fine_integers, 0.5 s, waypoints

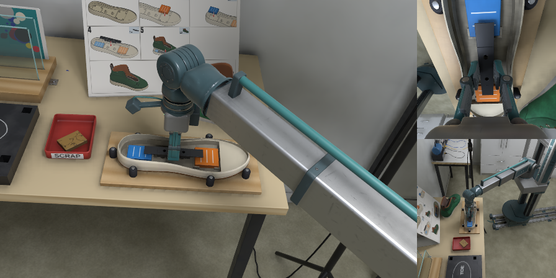R 742 468 846, 0 0 -100, 98 -17 0, 23. Camera 117 595 1509, 68 -22 -69, -20 -97 12
74222,46790,84642,24064,20191,-12,2272

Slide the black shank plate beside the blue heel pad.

74230,46789,85093,24074,20186,-6,0
